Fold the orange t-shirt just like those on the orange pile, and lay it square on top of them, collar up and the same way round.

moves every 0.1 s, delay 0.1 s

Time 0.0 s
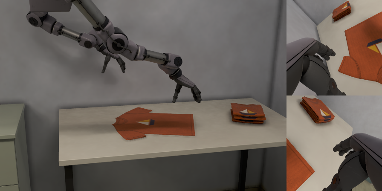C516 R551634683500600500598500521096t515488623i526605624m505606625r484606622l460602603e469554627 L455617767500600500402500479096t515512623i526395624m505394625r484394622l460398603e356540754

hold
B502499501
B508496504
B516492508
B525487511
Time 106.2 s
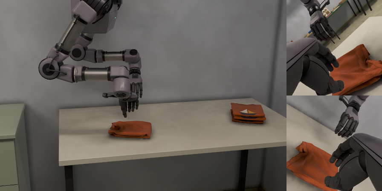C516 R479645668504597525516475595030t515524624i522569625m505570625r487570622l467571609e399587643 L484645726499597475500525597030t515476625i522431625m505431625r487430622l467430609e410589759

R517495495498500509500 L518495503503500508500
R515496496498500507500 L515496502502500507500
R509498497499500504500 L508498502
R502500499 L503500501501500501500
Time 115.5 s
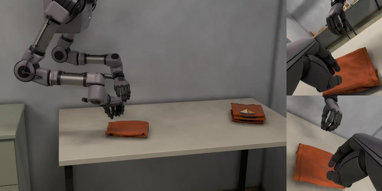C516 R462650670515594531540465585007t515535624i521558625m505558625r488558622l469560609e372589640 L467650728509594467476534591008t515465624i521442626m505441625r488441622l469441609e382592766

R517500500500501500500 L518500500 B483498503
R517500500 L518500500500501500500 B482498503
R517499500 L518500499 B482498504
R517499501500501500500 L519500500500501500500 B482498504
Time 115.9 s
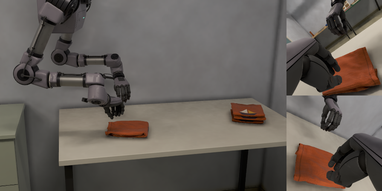C516 R462650670515594531540465585007t515535624i521558625m505558625r488558622l469560609e371592640 L467650728509594467476534591008t515465624i521442626m505441625r488441622l469441609e382596764

R517500501 L519500501 B482498503
R518500500 L520499500 B482499503
R517500500500501500500 L519500500 B482499503
R517500500 L519500500500501500500 B482498504
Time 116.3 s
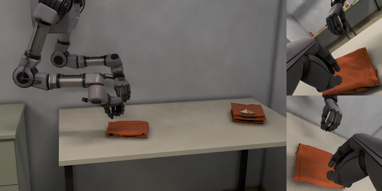C516 R462650670515594531540465585007t515535624i521558625m505558625r488558622l469560609e370595640 L467650728509594467476534591008t515465624i521442626m505441625r488441622l469441609e381598763

R518500499 L518500500 B482498504
R518500499 L519500499 B482498503
R517500500500501500500 L518500500 B482499503
R516500500 L518500500500501500500 B482498503
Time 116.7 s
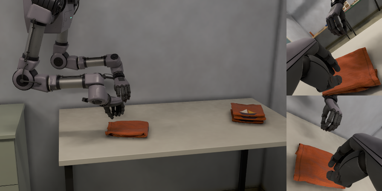C516 R462650670514594531540465585007t515535624i521558625m505558625r488558622l469560609e370598639 L467650728509594467476534591008t515465624i521442626m505441625r488441622l469441609e381600761

R516500500500501499500 L518500500 B482498503
R517500500 L519499500 B482498503
R517500500500501500500 L517500500 B483499504
R516499501 L517500501500501500500 B484499504
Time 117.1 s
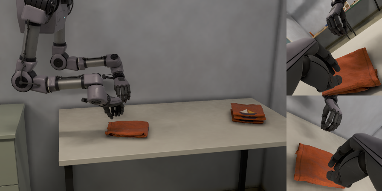C516 R462650670515594531540465585007t515535624i521558625m505558625r488558622l469560609e369599639 L467650727508594467476534591008t515465624i521442626m505441625r488441622l469441609e381601760

R516499500 L517500500 B484498503
R516500500 L518499500 B483498503
R515501499499501500500 L516500499 B483498503
R514500500 L516500500 B484499503
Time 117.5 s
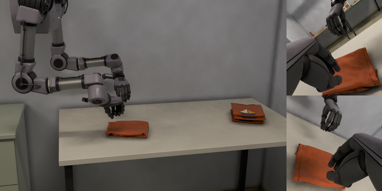C516 R462650670515594531540465585007t515535624i521558625m505558625r488558622l469560609e369601638 L467650728508594467476535591008t515465624i521442626m505441625r488441622l469441609e381602758

R515500500 L516500500501501499500 B485499502
R515499500 L516500500 B486499502
R514500500500501500500 L515500500500501500500 B486498503
R513500500 L514500500 B486498503
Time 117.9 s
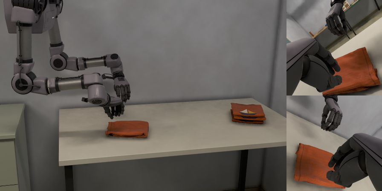C516 R462650670515594531540466585007t515535624i521558625m505558625r488558622l469560609e369602638 L467650728509594467476534591008t515465624i521442626m505441625r488441622l469441609e381601757

R513500500 L514499500 B486499503
R512500500 L513500499 B487499502
R512500501 L513500500 B488499502
R512499500500501500500 L513500500500501500500 B488499502
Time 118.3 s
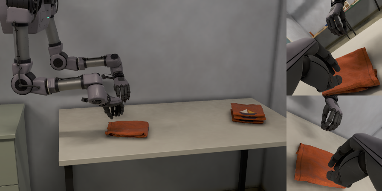C516 R461650670514594531540466585007t515535624i521558625m505558625r488558622l469560609e368602638 L467650728509594467476534591008t515465624i521442626m505441625r488441622l469441609e381601756

R511500500 L512499500 B488499502
R510500501 L511500500 B489499502
R509500500 L511500500 B490499502
R510499500 L510500500 B491499502
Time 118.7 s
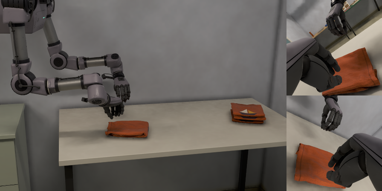C516 R461650670514594531540466585007t515535624i521558625m505558625r488558622l469560609e368602637 L467650728508594467476534591008t515465624i521442626m505441625r488441622l469441609e382600755

R509500500 L509500501 B491499502
R508500500500501500500 L509500500 B491499502
R507500499 L508500500500501500500 B492499501
R507500500 L507500500 B493499501
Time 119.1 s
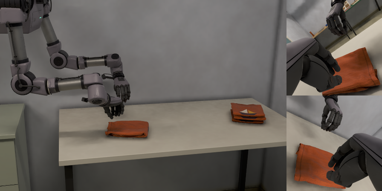C516 R461650670514594531540466585007t515535624i521558625m505558625r488558622l469560609e368602637 L467650728509594467476534591008t515465624i521442626m505441625r488441622l469441609e382598755

R506500500 L507499500 B494500501
R505500500 L506499500 B494500501
R505500500 L505500500 B495500501
R504500500 L504501500 B496499501
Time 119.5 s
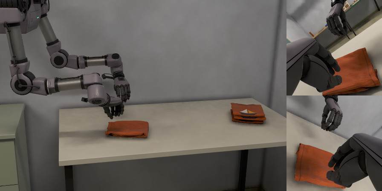C516 R461650670514594531540466585007t515535624i521558625m505558625r488558622l469560609e368602637 L467650728508594467476534591008t515465624i521442626m505441625r488441622l469441609e382597754

R504499500 L504500500 B497499501
R503500500 L503500500 B497500501
L502500500
R501500500 B498500500
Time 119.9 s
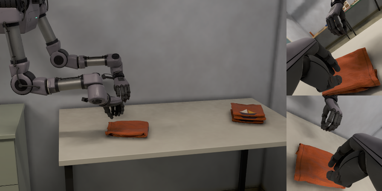C516 R462650670514594531540466585007t515535624i521558625m505558625r488558622l469560609e368602636 L467650727509594467476534591008t515465624i521442626m505441625r488441622l469441609e382597754

hold
hold
L500500500
hold
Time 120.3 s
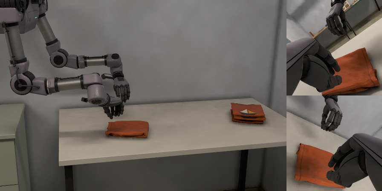C516 R461650670514594531540466585007t515535624i521558625m505558625r488558622l469560609e368602636 L466650728509594467476534591008t515465624i521442626m505441625r488441622l469441609e382597754

hold
R501500500r500501500 L501500500t500501500i500499500r500499500l500499500
R505497501500502501500t500496500i500504500m500504500r500504500l499504500 L505497499501498501500t500504500i500496500m500496500r500496500l499496500
R510494502499504503500t500493500i501507500m500508500r499508500l499506500 L510494498501496503500t500508500i501493500m500493500r499492500l499493500
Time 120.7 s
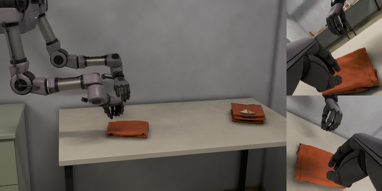C516 R461650670514594531540466585007t515535624i521558625m505558625r488558622l469560609e368602636 L467650728509594467476534591008t515465624i521441626m505441625r488441622l469441609e382597754

R513493503499506504500t500490500i501510500m500510500r499509500l498510500 L513493497501494504500t500510500i501490500m500490500r499492500l498493500
R516492504499507505500t500489500i501511500m500511500r499509500l498510500 L515492496502493504500t500511500i501489500m500489500r499491500l498491500
R517492504499508505500t500488500i501512500m500511500r499510500l498510500 L516492495502492505500t500511500i501489500m500489500r499490500l498490500
R520491503499509505500t500490500i501509500m500509500r499510500l498509500 L519491494502491505500t500509500i501491500m500491500r499490500l498490500
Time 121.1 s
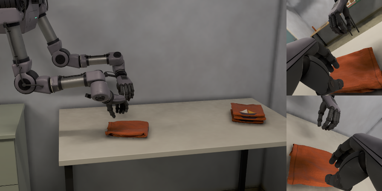C516 R466648671511595529548469582027t515526624i522568625m505568625r487568622l467569610e372601639 L471648727506595469467531589028t515475624i522431625m505431625r487432622l468432609e385596752

R520491504499509506500 L521491494502491506500
R521490505498509507500 L520491493503491506500
R523491506498510507500 L522491493503490506500
R523492505498510506500 L522492492503490506500
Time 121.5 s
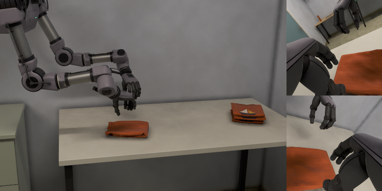C516 R475644672506596526561476575045t515516624i523577625m505577625r486578622l465578610e379599644 L480644724502596473453524585046t515483624i523423626m505423625r487423622l466423609e392593747

R523493505498510506500 L522493492503490506500
R524493506497510507500 L523493491504490506500
R523494506497510507500 L522494491504491506500
R522494507497509507500 L521494490504491506500
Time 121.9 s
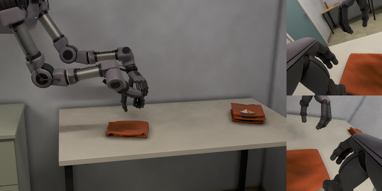C516 R485641675500597523574484566046t515516624i523577625m505577625r486578622l465578610e388596650 L489641721496597477439516578046t515484624i523423626m505423625r486422622l466422609e399588742

R522495506497509506500 L520495490504491506500
R521495506497508506500 L519495490504492506500
R519497506497508505500 L518496491504493505500
R518497505497507505500 L517497492504493504500
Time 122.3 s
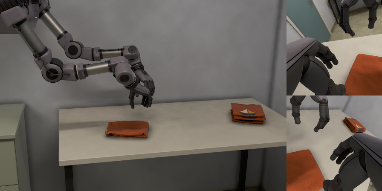C516 R493639677493598519583495556046t515516624i523577625m505577625r486578622l465578610e398591655 L497639717489598482429505570046t515484624i523423626m505422625r486422622l466422609e408581737

R514498505498506504500 L514499493503494504500
R513498504498505504500 L512499493502495503500
R508499502 L507498496502497502500
R503499501
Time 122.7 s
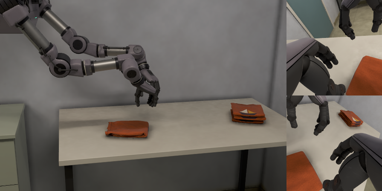C516 R500638679488598517588502548046t515516624i523577625m505577625r486578622l465578610e405586657 L503638714485598485423498563046t515484624i523423626m505422625r486422622l466422609e415574734

L500500500
hold
hold
R500501500
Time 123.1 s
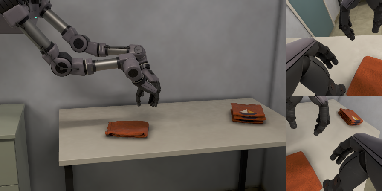C516 R501638679487598517588503548046t515516624i523577625m505577625r486578622l465578610e406585657 L504638713484598486422497563046t515484624i523423626m505422625r486422622l466422609e416573734

R500505500e499505500 L499505500e498506500
R500511500e499511500 L499511500e499513500
R499518500e499519500 L499519500e499519500
R500524500e499522500 L500524500e500521500
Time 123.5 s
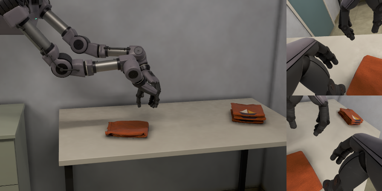C516 R501640679488598517588503548046t515516624i523577625m505577625r486578622l465578610e406587657 L504640713484598486422497563046t515484624i523423626m505422625r486422622l466422609e415576734

R500528500e500522499 L501528500e501521501
R500526500e500522500 L501526500e501522501
R500523500e499523500 L500523500e499523500
R500521500e499522500 L500521500e499523500
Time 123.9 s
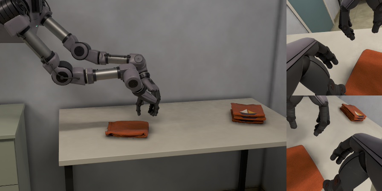C516 R501651679488598517588503548046t515516624i523577625m505577625r486578622l465578610e406597657 L504651713484598486422497563046t515484624i523423626m505422625r486422622l466422609e416585734

R500522500e499522500 L500522500e499522500
R500522500e499522500 L500522500e499522500
R500521500e500522500 L500521500e499522500
R500517500e499522501 L500518500e498524499
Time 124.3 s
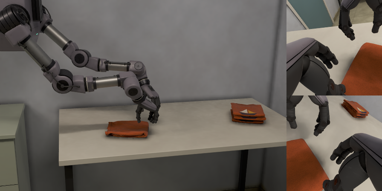C516 R501660679488598517588503548046t515516624i523577625m505577625r486578622l465578610e406606657 L504660713484598486422497563046t515484624i523423625m505422625r486422622l466422609e416594734

R500510500e499517501 L500510500e498519499
Re499507501 Le498508499
hold
hold
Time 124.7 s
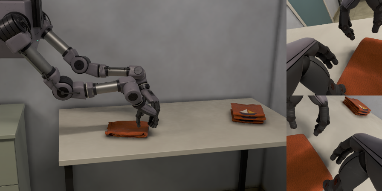C516 R501665679488598517588503548046t515516624i523577625m505577625r486578622l465578610e406613657 L504665713484598486422497563046t515484624i523423626m505422625r486422622l466422609e415602734

hold
hold
R500503500 L500503500
R501506501500501500500 L500506499
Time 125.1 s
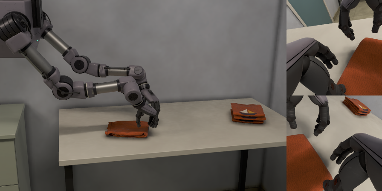C516 R501665679488598517588503548046t515516624i523577625m505577625r486578622l465578610e406613657 L504665713484598486422497563046t515484624i523423625m505422625r486422622l466422609e415601734

R501508502 L500508498500499500500
R500509503 L499509498
R500510503499500501500 L499510498
R500512503 L499512499501500501500
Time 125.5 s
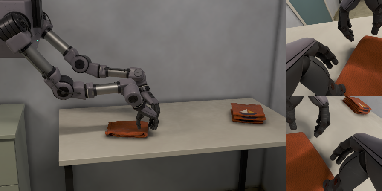C516 R501669680488598517588503547046t515516624i523577625m505577625r486578622l465578610e406613658 L504669713485598486422497562046t515484624i523423626m505422625r486422622l466422609e416601734

R501511503 L500511499
R501511503500501500500 L500510498
R500511503 L499511498500499500500
R500510503499501501500 L499510498
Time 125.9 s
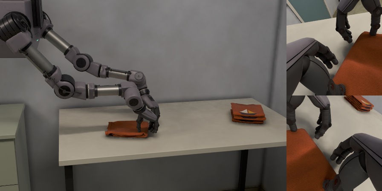C516 R501673681487598516589504546046t515516624i523577625m505577625r486578622l465578610e408612658 L503673712484598487422495562046t515484624i523423626m505422625r486422622l466422609e418599734

R501508502 L499508499
R501506502 L500506499501500500500
R500504501
L500502499
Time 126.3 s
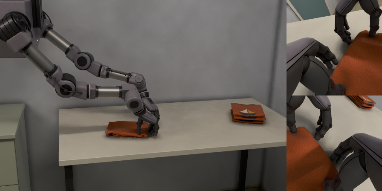C516 R501677682486598515589506546046t515516624i523577625m505577625r486578622l465578610e409611658 L503676712483598487421495561046t515484624i523423626m505422625r486422622l466422609e419597734

L500501500
hold
hold
R500501500 L499501500
R500503500 L499502500
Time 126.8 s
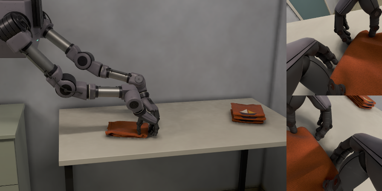C516 R501677682486598515589506546046t515516624i523577625m505577625r486578622l465578610e409610658 L503677711484598487421495561046t515484624i523423625m505422625r486422622l466422609e420596734

R499503500t499501500 L499503500
R499504500 L500504499
R499504501 L500504499
R500503501 L500503500
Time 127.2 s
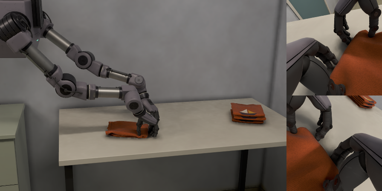C516 R501678682486598515589506546045t515516624i523577625m505577625r486578622l465578610e409610658 L503678711483598487421495561046t515484624i523423625m505422625r486422622l466422609e421595734

R499503501 L498503500
hold
R499503500t500501500 L499502499t500500501
L499503499
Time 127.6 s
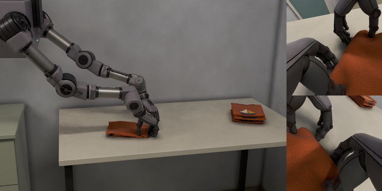C516 R501679683486598515589506546046t514516624i523577625m505577625r486578622l465578610e410610658 L503678711484598488421495561046t515484624i523422625m505422625r486422622l466422609e421595734

Rt501501500
R498503500 L498503500
hold
hold
Rt500502500 Lt499499499
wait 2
R498504500t500504500i500497500m500497500r500497500l500498500 Lt500496500i500503500m500503500r500503500l501503500
